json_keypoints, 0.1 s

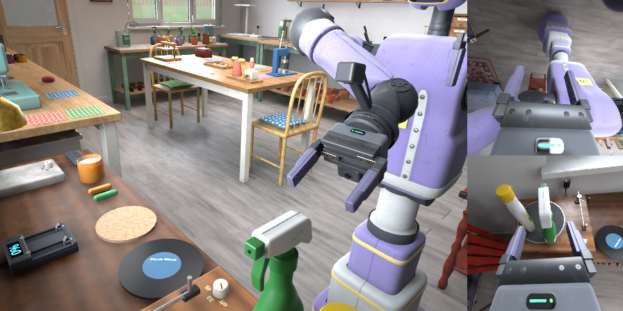R 487 85 325, 90 7 -43, 8 -100 0, 68. L 209 142 427, 0 0 -100, 0 -100 0, 68. Camera 796 277 518, -60 -69 -41, -76 65 3
{"right": {"points": [378.6, 76.4, 376.0, 483.4, 128.4, 324.6, 490.0, 40.7, 324.6]}, "left": {"points": [209.5, 141.8, 547.0, 209.4, 97.9, 426.9, 209.3, 185.9, 427.0]}}

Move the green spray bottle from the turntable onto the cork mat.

{"right": {"points": [386.5, 77.7, 369.7, 492.1, 130.0, 320.3, 499.0, 42.2, 320.6]}, "left": {"points": [209.7, 140.9, 546.9, 209.7, 97.1, 426.9, 209.6, 185.1, 427.0]}}
